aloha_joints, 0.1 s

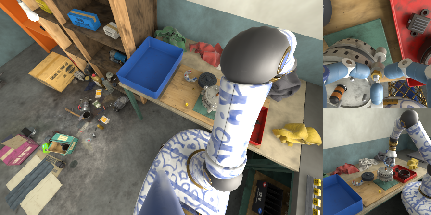R joints -48 32 -66 117 42 62 96, 439 3 136, -4 14 -99, -73 -68 -7, 23, tips 0 -20 132, 17 9 132, -17 9 133. Torso joints 509. Base. Camera -8 179 710, 35 19 -92, 48 -88 0
[-0.843, 0.564, -1.161, 2.042, 0.741, 1.085, 1.681, 0.16, 0.000, -0.020, 0.132, 0.017, 0.009, 0.132, -0.017, 0.009, 0.133, 0.509, 0.000, 0.000, 0.000]

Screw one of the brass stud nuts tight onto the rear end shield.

[-0.774, 0.492, -1.050, 2.042, 0.658, 1.033, 1.225, 0.16, 0.000, -0.020, 0.132, 0.016, 0.010, 0.132, -0.018, 0.010, 0.133, 0.510, 0.000, 0.000, 0.000]
